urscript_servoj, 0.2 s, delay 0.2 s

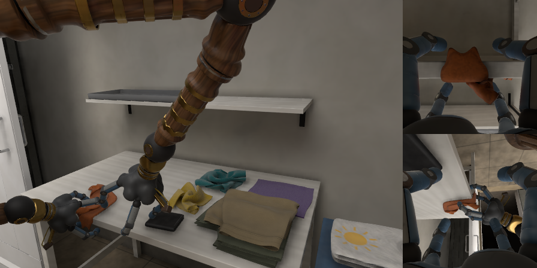R joints 56 99 -144 126 61 -8 -47, 465 -187 109, 10 56 -82, -59 70 40, 130, tips 0 -75 179, 75 0 179, 0 75 179, -75 0 179. L joints -11 -27 -17 113 -45 -38 2, 519 75 -10, 85 1 -53, -38 71 -60, 112, tips 0 65 179, 65 0 179, 0 -66 179, -66 0 179. Torso joints 434. Base. Camera -96 -759 545, 85 46 -25, 47 -88 -3
servoj([0.9743, 1.7344, -2.5087, 2.2066, 1.0624, -0.1363, -0.8143]) # right
rq_move(86) # right
set_thumb([0.000, -0.075, 0.179]) # right
set_index([0.075, 0.000, 0.179]) # right
set_middle([0.000, 0.075, 0.179]) # right
set_ring([-0.075, 0.000, 0.179]) # right
servoj([-0.1974, -0.4692, -0.2885, 1.9689, -0.7938, -0.6719, 0.0266]) # left
rq_move(109) # left
set_thumb([0.000, 0.065, 0.179]) # left
set_index([0.065, 0.000, 0.179]) # left
set_middle([0.000, -0.066, 0.179]) # left
set_ring([-0.066, 0.000, 0.179]) # left
set_torso([0.434])
set_base([0.000, 0.000, 0.0000])

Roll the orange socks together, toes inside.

rq_move(85) # right
set_thumb([0.000, -0.074, 0.179]) # right
servoj([-0.1965, -0.4742, -0.2950, 1.9739, -0.8010, -0.6758, 0.0309]) # left
rq_move(130) # left
set_thumb([0.000, 0.056, 0.179]) # left
set_index([0.057, 0.000, 0.179]) # left
set_middle([0.000, -0.058, 0.179]) # left
set_ring([-0.058, 0.000, 0.179]) # left
set_base([0.000, 0.000, -0.0001])
